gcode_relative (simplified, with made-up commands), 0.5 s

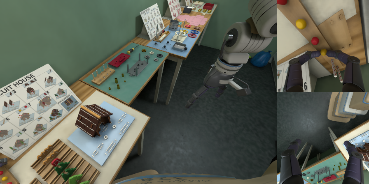R 294 -330 312, 0 0 -100, -11 99 0, 123, tips 0 -70 146, 0 70 147. L 361 583 17, 19 5 -98, -25 97 0, 13, tips 0 17 130, 0 -13 131. Base. Camera 90 -19 676, 63 -17 -76, -26 -97 0

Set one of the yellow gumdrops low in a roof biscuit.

T1 G91 G1 X0.0 Y0.0 Z0.0 A0.0 B0.0 C0.0 S122.9
T2 G91 G1 X-0.1 Y0.0 Z-0.5 A0.0 B0.0 C0.0 S0.0
T2 M100 (thumb) 0.0 -2.0 -2.2
T2 M100 (index) 0.0 3.8 -3.4
